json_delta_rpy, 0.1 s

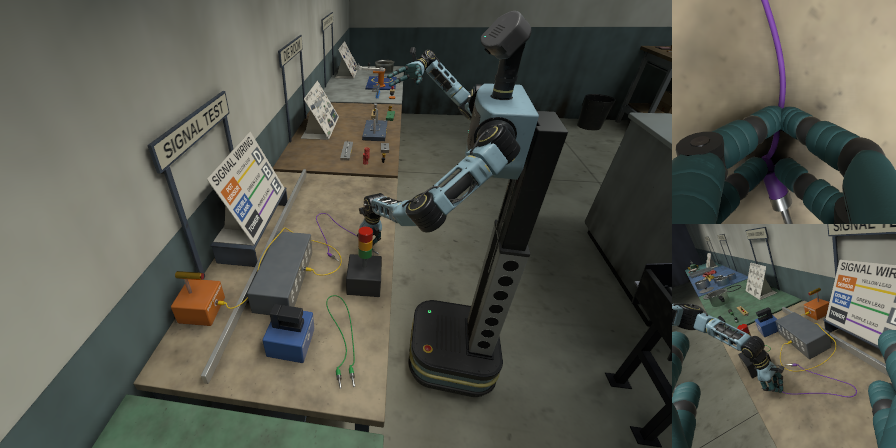R 397 -367 543, 37 91 -16, 89 -40 -21, 112, tips 19 -66 131, 19 66 131, -19 66 131, -19 -66 131. L 454 128 19, 12 -14 -98, -77 -63 0, 0, tips 18 3 132, 19 -7 133, -19 -19 131, -19 2 130. Base. Camera 277 1296 973, 21 -78 -59, -97 -24 -3

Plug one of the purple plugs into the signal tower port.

{"left": {"position": {"x": -0.7, "y": -0.2, "z": 0.1}, "rotation": {"roll": 0.4, "pitch": 0.2, "yaw": -3.5}}}
